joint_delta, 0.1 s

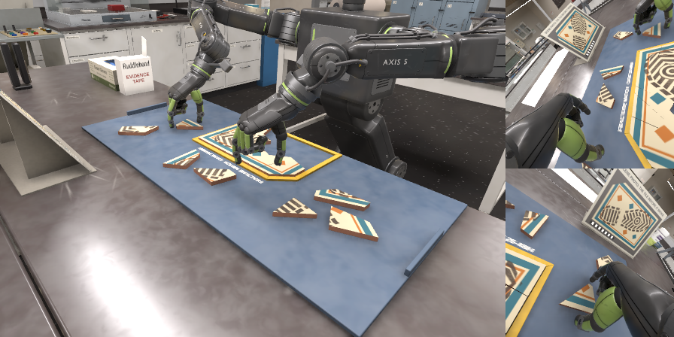R joints 107 43 -114 115 56 -69 89, 510 -166 29, 2 -1 -100, 99 -13 2, 47, tips 15 5 124, 15 89 125, 7 44 74, -10 40 66, -21 39 60. L joints 106 52 -105 91 101 -50 -3, 561 217 86, 1 1 -100, -76 64 0, 42, tips 15 -8 124, 16 -86 126, 6 -43 74, -10 -40 66, -22 -39 60. Torso joints 403. Base. Camera 951 663 399, -56 -66 -49, -77 63 2

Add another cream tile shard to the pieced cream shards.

R496500499498495502502499t500500500i500500500m500500500r500500500l500500500 L500500500500500500500501t500501500i500500500m500500500r500500500l500500500 B500500500
